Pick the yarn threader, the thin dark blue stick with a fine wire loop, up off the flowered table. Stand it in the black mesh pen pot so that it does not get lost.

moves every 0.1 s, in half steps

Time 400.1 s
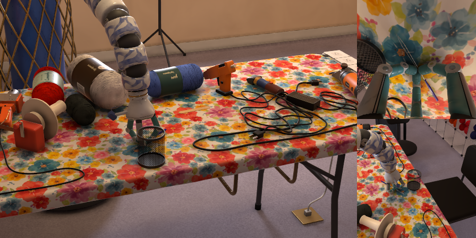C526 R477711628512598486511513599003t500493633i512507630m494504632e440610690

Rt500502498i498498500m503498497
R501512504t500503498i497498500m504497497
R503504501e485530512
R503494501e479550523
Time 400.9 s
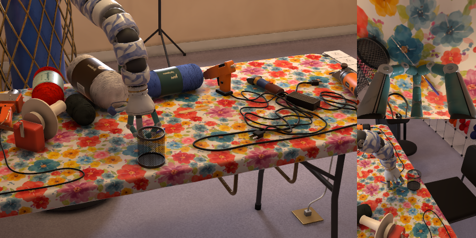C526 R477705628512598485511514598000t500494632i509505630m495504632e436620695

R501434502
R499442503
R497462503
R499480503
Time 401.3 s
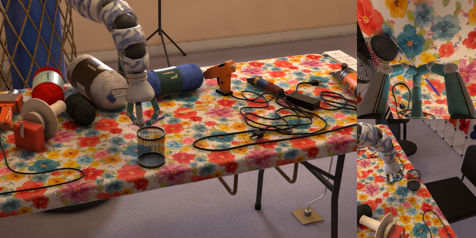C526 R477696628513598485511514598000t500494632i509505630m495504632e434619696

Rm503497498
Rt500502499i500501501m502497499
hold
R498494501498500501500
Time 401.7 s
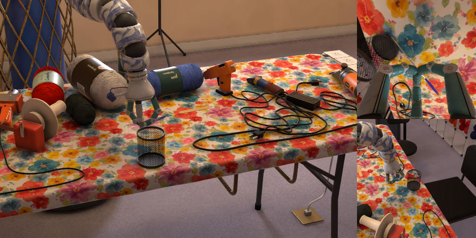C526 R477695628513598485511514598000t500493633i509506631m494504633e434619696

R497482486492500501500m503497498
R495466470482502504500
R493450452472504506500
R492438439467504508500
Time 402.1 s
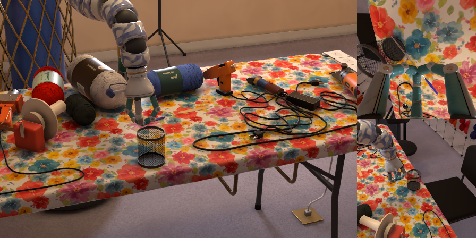C526 R476691623510597477512522597000t500493633i509506631m494504633e435619697

R490430431463504509500
R488426426459504511500t500503498i500499500
R486428428457504510500i499499499m504497497
R487430430455504510500t500504498
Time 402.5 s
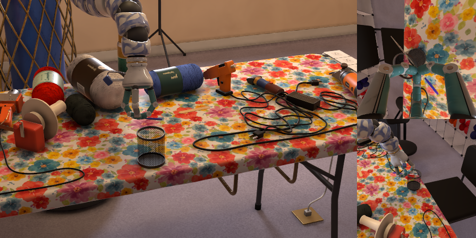C526 R475679609504589455512544589000t500493633i509505631m495504633e438617699

R486434433455506510500i498499499m505496497
R487438436455506510500i498499499
R489442440457506510500t500504497
R486446445457506511500i498499499m505496496
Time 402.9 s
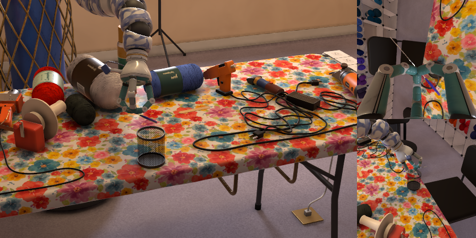C526 R472668597498575434511566574000t500494633i509505631m495504633e441617702

R488454455461504510500
R492464467467504508500
R491478480
hold
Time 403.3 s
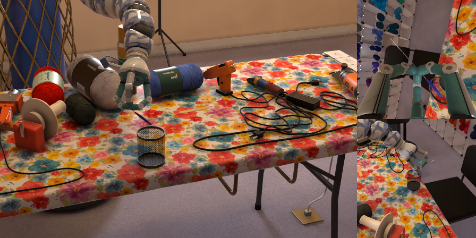C526 R470661589492561421509579560000t500494633i508505630m495504633e443618704

R498494501496500501500
hold
R499498503498500501500
hold
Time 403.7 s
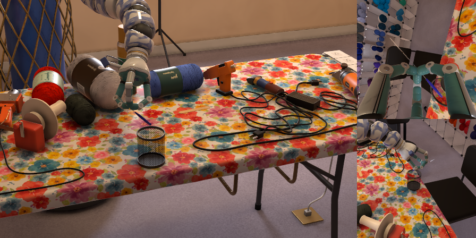C526 R470661589492559420509580559000t500494633i508505630m495504633e444618704

hold
R505520509491506499500
R514546516485510499500
R523570521484510504500
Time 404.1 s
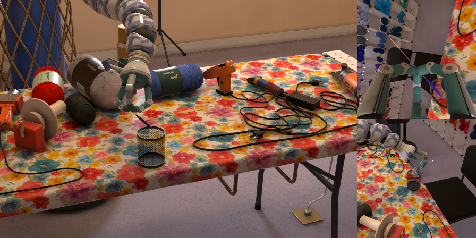C526 R471664589490556418511583555000t500494633i508505630m495504633e446619706

R524580523488506507500
R521578522491502510500
R516566520493500509500
R512550515
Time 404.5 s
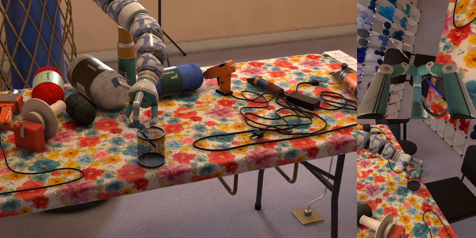C526 R474678592485549414508587549000t500494633i508505630m495505632e453622708

R508534510498498505500
R506514504t500501498i501500500m501497498e500470472
Rt500495499i503502501m496501499e499474481
Rt500492500i505503502m492503500e498482490
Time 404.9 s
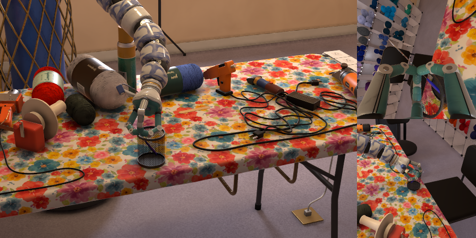C526 R476683593484547413506588547001t500492632i509505631m494504632e454620705

R498494505500500500500t500493500e500490496
R495496504
R498496505
hold
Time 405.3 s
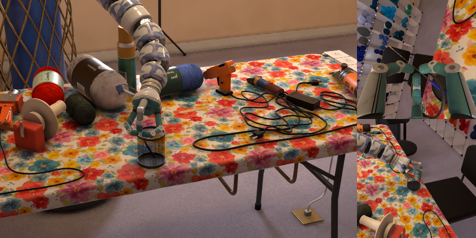C526 R476683593484547413506588547013t500485632i513507632m488507632e454619704

hold
R496496506
hold
hold
R498494505
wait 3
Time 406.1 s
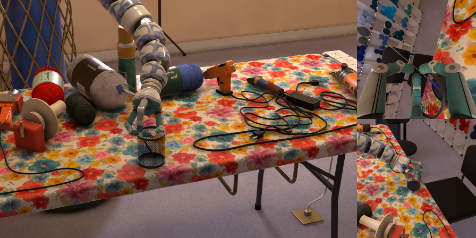C526 R476683593484547413506588547013t500485632i513507632m488508632e454618704

R498488507t500495500i505503500m495502500e504514516
R501478508e505520526
R507468512t500495500m495503500e509518531
R506454511t500491500i507504500m492505500e508508529
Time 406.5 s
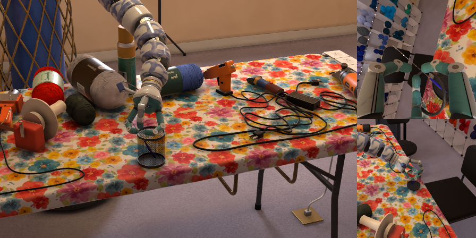C526 R477681594484548414506588548023t500481632i517510632m483509632e455621707

R507446512e510496528
R505442513
R504430511t500493501i507504501m493504501
R504420511i506504502
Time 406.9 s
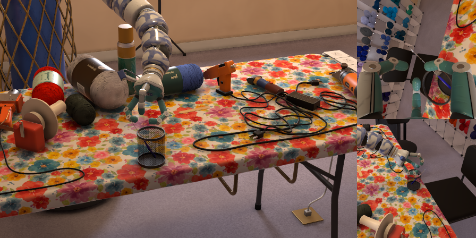C526 R478671595485548414506588548039t500472633i524514632m476514633e457618712

R507410512t500495502i507504504m494504504
R507412512t500495506i508504508m493504508
R506422511t500493507
R505446507t500494506e511468507
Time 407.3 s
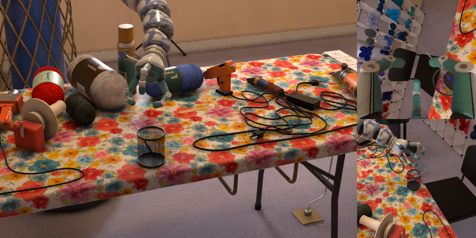C526 R479657596485548413506588547059t500464639i533519640m467519640e460608716

Rt500495504
R501488504t500499501
hold
Rt500502499
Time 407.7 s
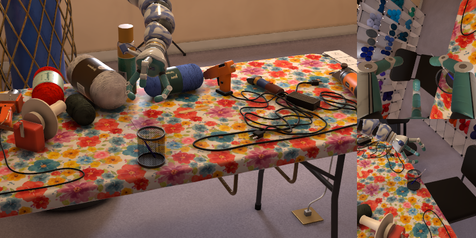C526 R480653597484548413506588547062t500461642i534519641m466519641e461606716

R499496503t500500499
hold
hold
hold
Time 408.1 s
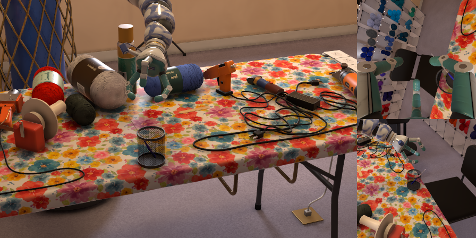C526 R480653596484548413506588547062t500461641i534519641m466519641e461606716

hold
hold
hold
hold
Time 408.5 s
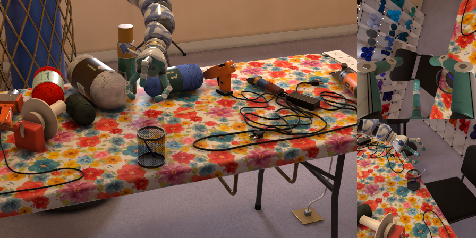C526 R480653596484547413506588547062t500461641i534519641m466519641e461606716

done
